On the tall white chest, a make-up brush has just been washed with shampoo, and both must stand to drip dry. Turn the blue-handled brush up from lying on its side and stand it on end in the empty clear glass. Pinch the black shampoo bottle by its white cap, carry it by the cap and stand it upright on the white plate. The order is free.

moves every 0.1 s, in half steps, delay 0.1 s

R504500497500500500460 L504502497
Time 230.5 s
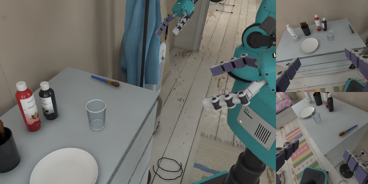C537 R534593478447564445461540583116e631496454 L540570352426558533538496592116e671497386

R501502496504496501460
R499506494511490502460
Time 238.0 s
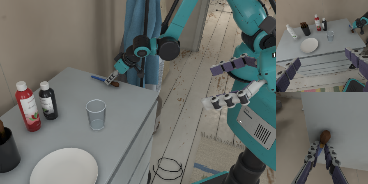C537 R476647473449581528452500413016e564519456 L540570352426558533538496593116e672497386

R499436474484510491500
R499422458475516486500
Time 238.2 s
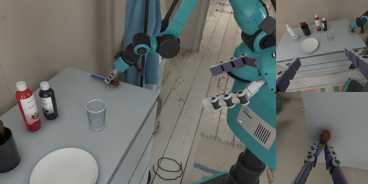C537 R476644472451583527450499413016e568516456 L540570352426558533538496593116e672497386

R498420443468520481500
R497424436464522480500
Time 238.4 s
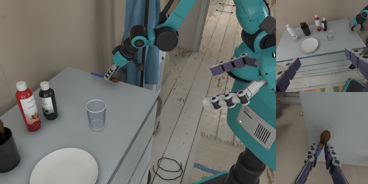C537 R476638468456587523446495416016e573512456 L540570352426558533538496593116e672497386

R496432432462522478500
R495436428461522476500
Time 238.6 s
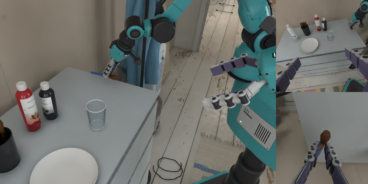C537 R475631462464592515439489422016e577509456 L540570352426558533538496593116e672497386

R497440427461522476500
R497440425461522476500
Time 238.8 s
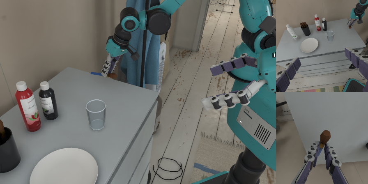C537 R475627457469595510435486425016e579508456 L540570352426558533538496593116e672497386

R497442425461522476500
R497442425461522476500
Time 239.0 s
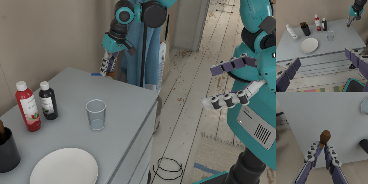C537 R474622450477597500428483432016e579508456 L540570352426558533538496593116e672497386

R497444425461524476500
R497446425461524474500
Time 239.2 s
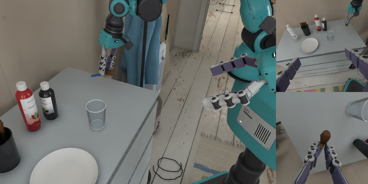C537 R474617445483598491423481439016e579508456 L540570352426558533538496593116e672497386

R497446425461524474500
R497446425459522475500
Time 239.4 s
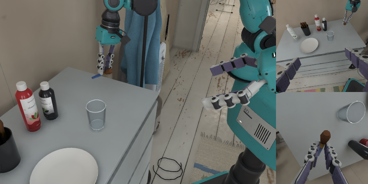C537 R473614441488598484419481444016e578509456 L540570352426558533538496593116e672497386

R497446425459522477500
R497446425459522477500
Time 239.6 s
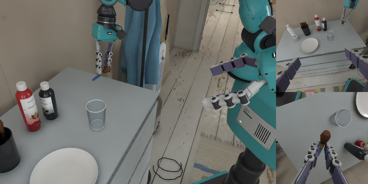C537 R473610435493597475415481451016e577510456 L540570352426558533538496593116e672497386

R495446426461522474500
R495448426461522474500
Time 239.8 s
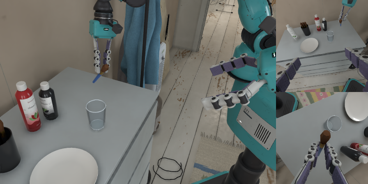C537 R473606429498594465411482458016e575511456 L540570352426558533538496593116e672497386

R495450426461522474500
R495454428461522474500
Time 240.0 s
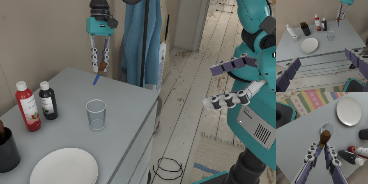C537 R472601422503589454407486467016e573512456 L540570352426558533538496593116e672497386

R496460430461522472500
R496468432461522472500
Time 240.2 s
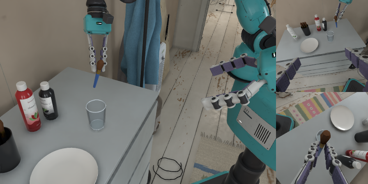C537 R471598417506583445404489474016e571513457 L540570352426558533538496593116e672497386

R495480436463520474500
R496492442468518477500
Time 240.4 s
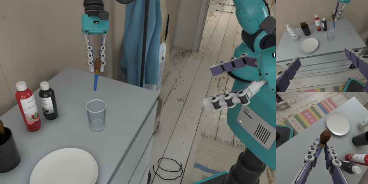C537 R471596412508577437402494480016e569515457 L540570352426558533538496593116e672497386

R496504454474514482500
R498512466481512487500
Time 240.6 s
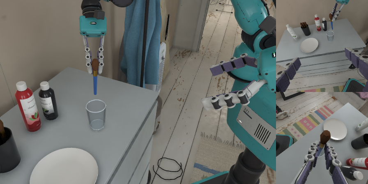C537 R470596409509573433401497483016e567517456 L540570352426558533538496593116e672497386

R500512478
hold
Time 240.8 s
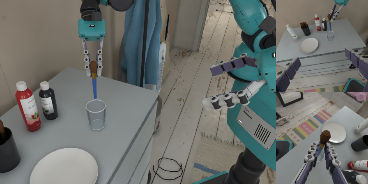C537 R470597407510570429401499486016e566518456 L540570352426558533538496593116e672497386

R503504493498502498500
hold
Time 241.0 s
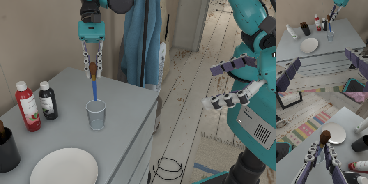C537 R470598407510570429401500486016e565518456 L540570352426558533538496593116e672497386

hold
hold
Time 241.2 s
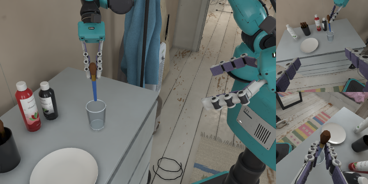C537 R470598407510569429401500487016e565518456 L540570352426558533538496593116e672497386

R502522500
R502548500
R502582500
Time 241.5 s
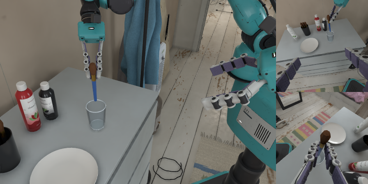C537 R470599407510569429401500487016e564519456 L540570352426558533538496593116e672497386

R502606500
R502614500
